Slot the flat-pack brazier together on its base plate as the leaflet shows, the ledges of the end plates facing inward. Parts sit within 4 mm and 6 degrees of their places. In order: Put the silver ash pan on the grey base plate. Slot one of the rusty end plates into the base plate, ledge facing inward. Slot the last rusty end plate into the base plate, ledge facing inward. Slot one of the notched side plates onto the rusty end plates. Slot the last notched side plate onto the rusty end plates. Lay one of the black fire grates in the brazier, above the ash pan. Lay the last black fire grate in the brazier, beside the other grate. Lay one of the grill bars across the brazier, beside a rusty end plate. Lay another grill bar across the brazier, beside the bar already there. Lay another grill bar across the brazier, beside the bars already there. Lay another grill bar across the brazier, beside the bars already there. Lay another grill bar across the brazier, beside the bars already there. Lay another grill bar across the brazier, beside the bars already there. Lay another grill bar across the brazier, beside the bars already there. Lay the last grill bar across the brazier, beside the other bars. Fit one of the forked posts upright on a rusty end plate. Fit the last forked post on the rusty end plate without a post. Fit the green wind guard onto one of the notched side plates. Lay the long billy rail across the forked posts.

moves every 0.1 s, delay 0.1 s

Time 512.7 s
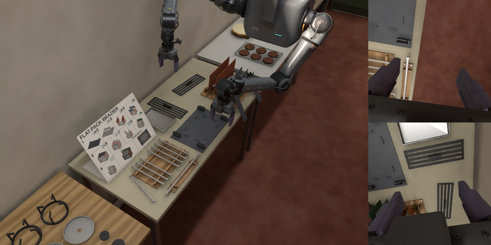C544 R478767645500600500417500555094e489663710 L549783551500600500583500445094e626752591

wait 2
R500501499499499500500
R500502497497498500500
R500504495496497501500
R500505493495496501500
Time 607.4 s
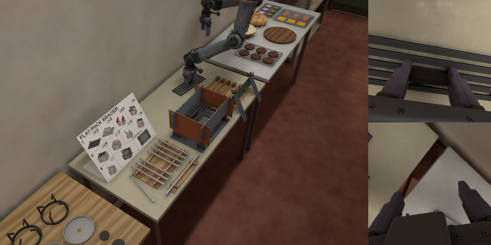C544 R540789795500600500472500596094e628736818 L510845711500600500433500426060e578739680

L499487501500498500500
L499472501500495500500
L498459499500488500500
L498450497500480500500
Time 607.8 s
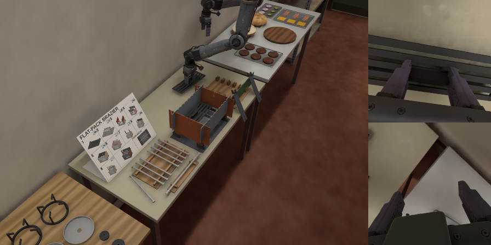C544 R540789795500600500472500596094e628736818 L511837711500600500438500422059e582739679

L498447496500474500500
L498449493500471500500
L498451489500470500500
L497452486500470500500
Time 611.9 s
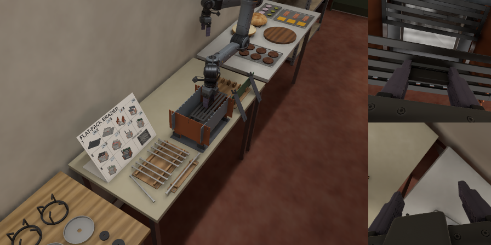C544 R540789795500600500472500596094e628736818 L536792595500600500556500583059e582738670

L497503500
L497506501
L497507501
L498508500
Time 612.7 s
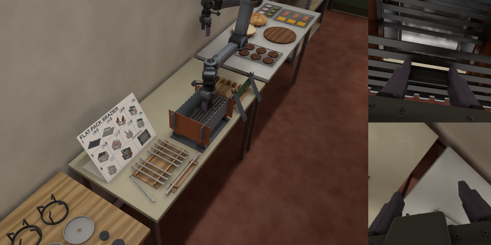C544 R540789795500600500472500596094e628736818 L535800596500600500556500583059e579738672

L500527499
L500528499
L500527500
L501524498
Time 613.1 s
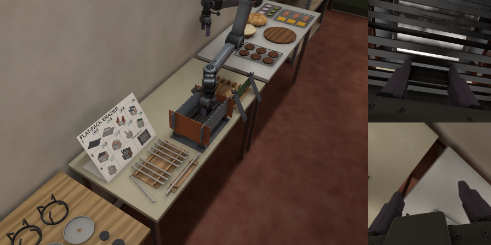C544 R540789795500600500472500596094e628736818 L535813596500600499556501583059e574737673

L503520497
L503515497
L502513498
L500508499
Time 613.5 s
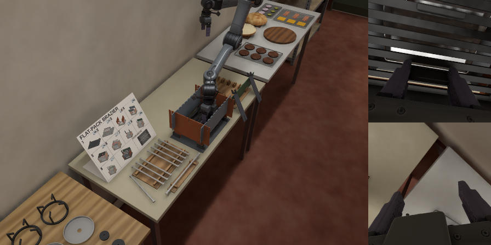C544 R540789795500600500472500596094e628736818 L536823595500600499556501583059e571736671

L499502500
hold
hold
L500501500500500500518
hold
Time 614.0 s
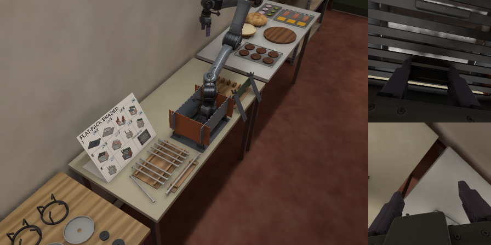C544 R540789795500600500472500596094e628736818 L536826595500600499556500583059e570735670

L500501500
hold
hold
hold
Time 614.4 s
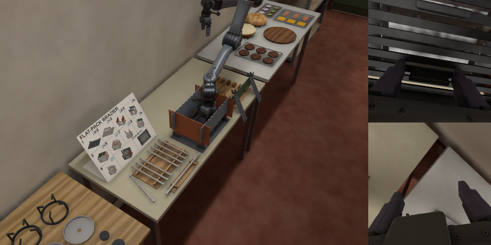C544 R540789795500600500472500596094e628736818 L535826595500600499556500583077e570735669

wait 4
L501500500
hold
hold
hold
L500487500
L500472500e513505509
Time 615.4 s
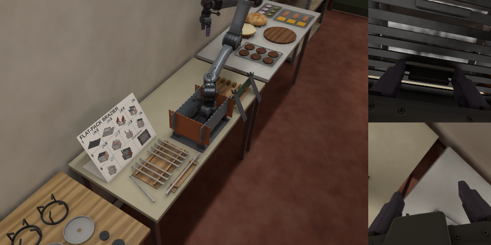C544 R540789795500600500472500596094e628736818 L536826595500600499556500583077e570735669

L500459500
L501451500
L500446500
L500446500
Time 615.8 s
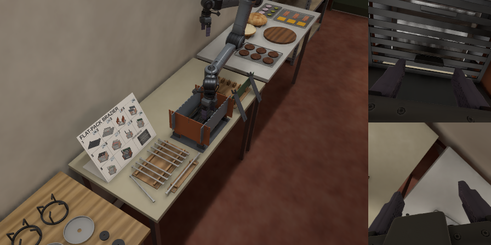C544 R540789795500600500472500596094e628736818 L536809595500600499556501583077e577738673

L500450500
L500457500
L500475500
hold
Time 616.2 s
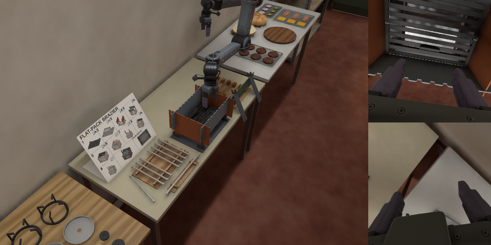C544 R540789795500600500472500596094e628736818 L536787595500600499556501583077e585738669

hold
hold
B500501500
B503505500
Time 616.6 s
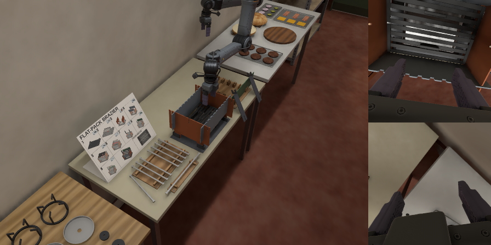C544 R540789795500600500472500596094e628736818 L536785595500600499556500583077e585738668

B508514500
B514524500
B519533500
B524541501
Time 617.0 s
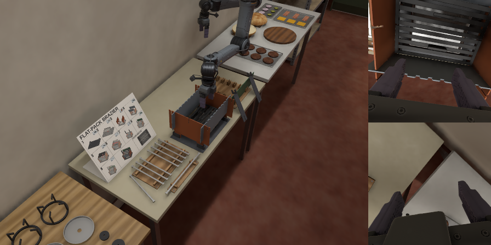C544 R536789788500600500472500596094e624736812 L531786588500600499556500583077e582738663

B527547501
B530551501
B532554500
B532555500
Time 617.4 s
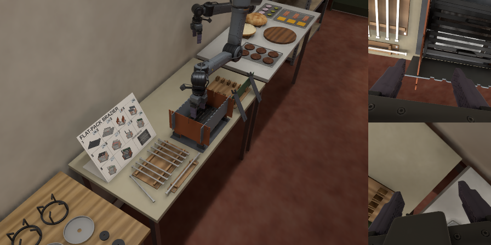C544 R521789767500600500472500596094e611736793 L517785567500600499556500583077e569738643

B531554501
B530551501
B527547501
L500500501 B524541501
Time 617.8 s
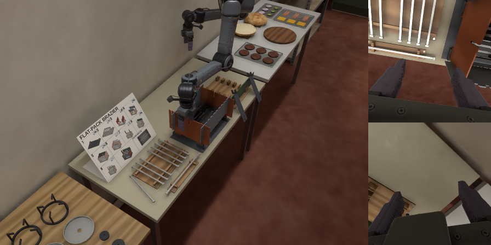C544 R506789743500600500472500596094e595736770 L502785544500600499555500583077e553738620

B520534500
B515525500
B509516500
B503507500
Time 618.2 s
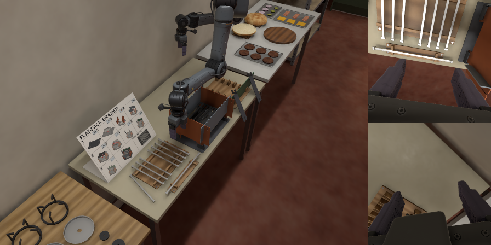C544 R497789730500600500472500596094e585736755 L493785530500600499555500583077e543738604

hold
hold
hold
hold
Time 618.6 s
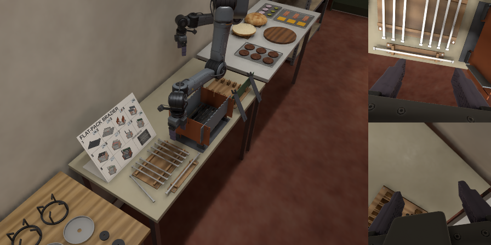C544 R497789729500600500472500596094e584736753 L493785530500600499555500583077e542738603

hold
hold
L498510506500500500460
L496522513500500500460
L494533520500500500460
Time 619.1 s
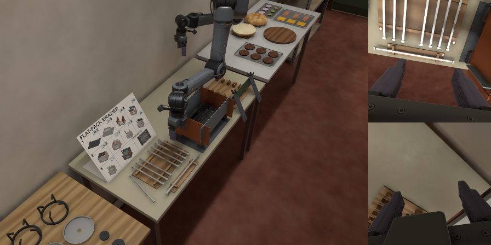C544 R497789729500600500472500596094e584736753 L493787530500600499555500583077e542738604

L493538523
L492540525500500500460
L493540525500500500464
L493540524
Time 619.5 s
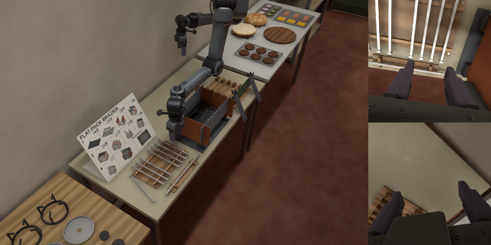C544 R497789729500600500472500596094e584736753 L490803540501600500555500583043e539739613

L493541524
L493541523
L493540522
L495533517500500501500
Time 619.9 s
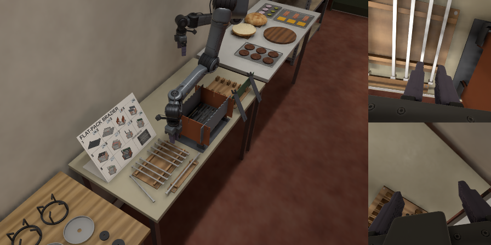C544 R497789729500600500472500596094e584736753 L487822551501600500555500583022e533739621

L497525512
L499513505500500500500
hold
hold
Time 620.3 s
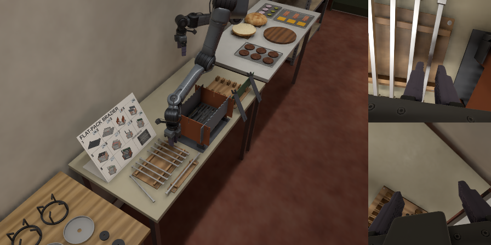C544 R497789729500600500472500596094e584736753 L485833557500600500555500583022e529738622

L500500499
hold
L500501499
L500509499
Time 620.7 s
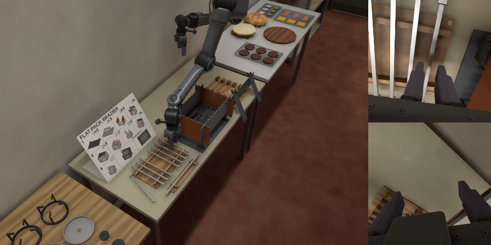C544 R497789729500600500472500596094e584736753 L485833556500600500555500583022e529738622

L500517500
L500519500
L500516500
L500508500
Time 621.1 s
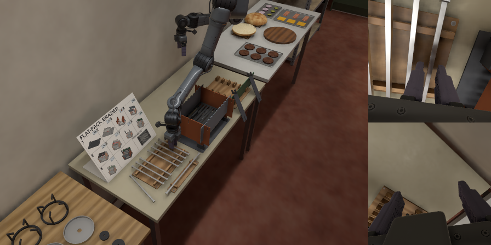C544 R497789729500600500472500596094e584736753 L485839556500600500555500583022e527738619

hold
L501501501
hold
L500500500500500500478
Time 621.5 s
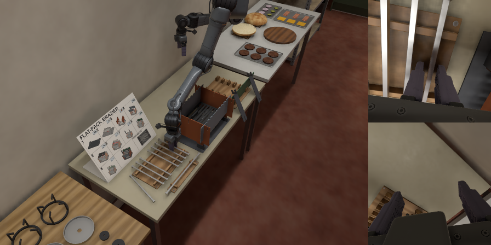C544 R497789729500600500472500596094e584736753 L485842556500600500555500583022e526737618

hold
hold
hold
hold
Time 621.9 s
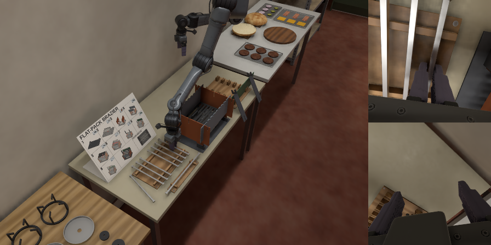C544 R497789729500600500472500596094e584736753 L485842556500600500555500583007e526737618

hold
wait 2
L500490500
L500479500
L500468499
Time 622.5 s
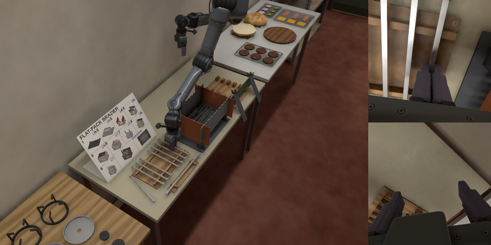C544 R497789729500600500472500596094e584736753 L485840556500600500555500583007e527738619

L499460499
L500461500e518504505
L500467500e517503500
L500481500e509502498
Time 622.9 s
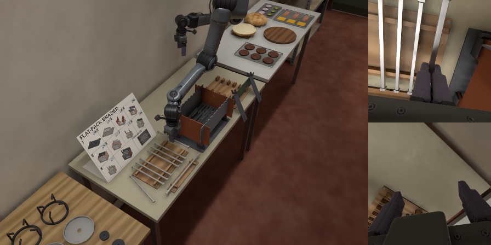C544 R496789729500600500472500596094e584736753 L485824556500600500555500583007e533739624

hold
L500500500
hold
hold
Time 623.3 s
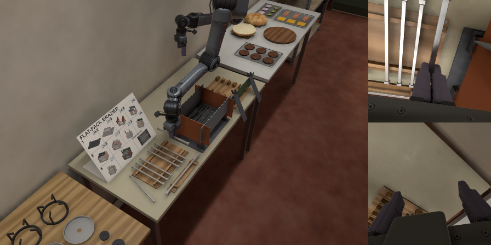C544 R497789729500600500472500596094e584736753 L485819556500600500555500583007e536740624

hold
B498503500
B494513500
B489527500
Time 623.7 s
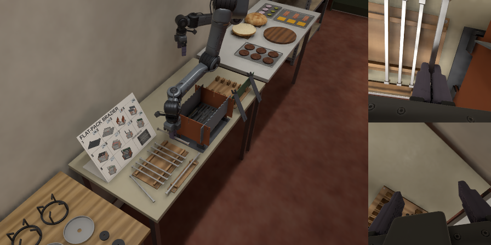C544 R497789729500600500472500596094e584736752 L486819556500600500555500583007e536740623

L501498496 B485540499
B481548499
B479551499
B480550500
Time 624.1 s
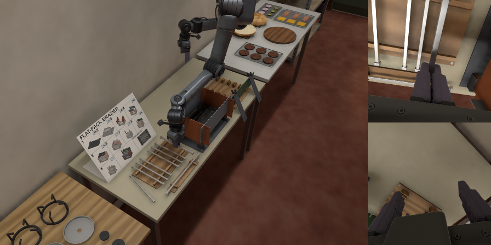C544 R503789709500600500472500596094e590736736 L492819536500600500556500583007e541740607

B483545500
B486535500
B491523499
hold
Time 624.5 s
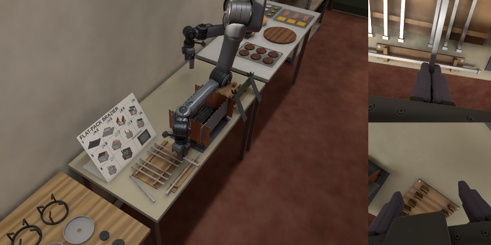C544 R510790690500600500472500596094e596736715 L498819517500600500556500583007e548740587

hold
hold
hold
hold
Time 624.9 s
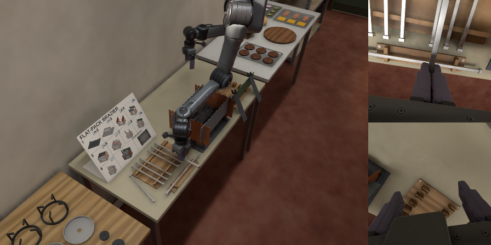C544 R510789690500600500472500596094e597736713 L498819517500600500556500583007e548740585

hold
hold
L501487502
L503473505
L507464515
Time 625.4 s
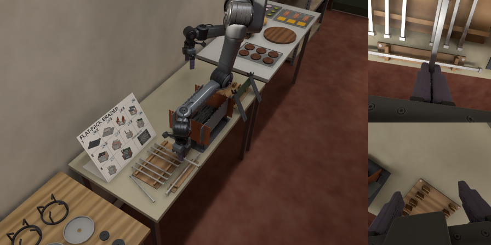C544 R510789690500600500472500596094e597736713 L498817517500600500556500583007e550740585

L510461525
L514465535
L517471541
L519478546501504500500
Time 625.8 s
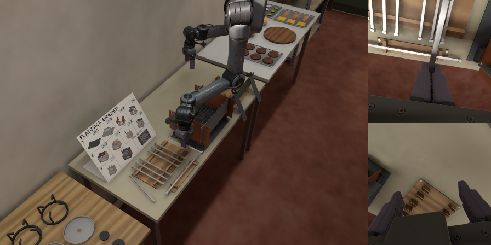C544 R510789690500600500472500596094e597736713 L502801528500600499556501583007e567741585

L519483546501509500500
L516488540501518499500
L513491532500527500500
L511493528500531500500
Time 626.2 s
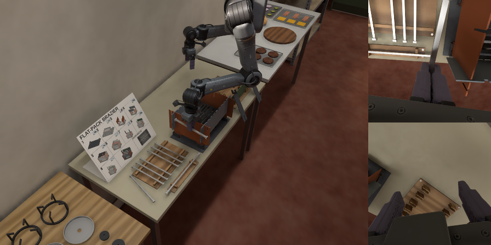C544 R510789690500600500472500596094e597736713 L510793547500600500568500573007e587737586

L511495528500532500500
L511495526500532500500
L511495527501531500500
L511496528501531500500
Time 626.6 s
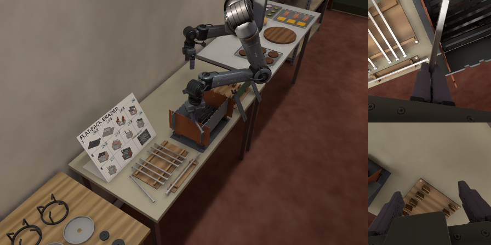C544 R510789690500600500472500596094e597736713 L515790559500600499595500533007e598733588

L511497528500531500500
L511497527500531500500
L511497526500531500500
L511497527501531500500
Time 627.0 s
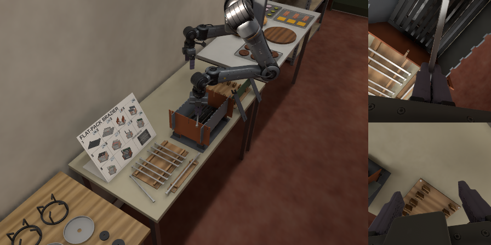C544 R510789690500600500472500596094e597736713 L520788572500600499599500484007e608727586

L511497527501531500500
L511497528500531500500
L511498527500532500500
L511498527501532500500
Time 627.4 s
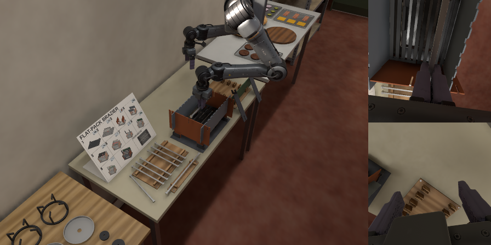C544 R510789690500600500472500596094e597736713 L525787584500600499580500439007e614722576

L511498529501531500500
L511499528500531500500
L510499527500531500500
L510500528500531499500
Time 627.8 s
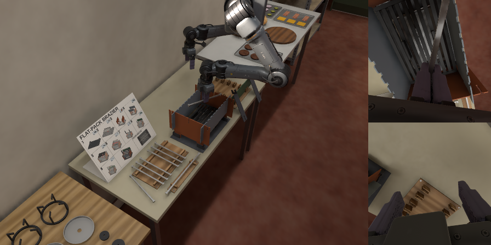C544 R510789690500600500472500596094e597736713 L531787597500600500541500409007e612719559

L511501528500531499500
L510501527501531500500
L510502528501531500500
L510505528500531500500
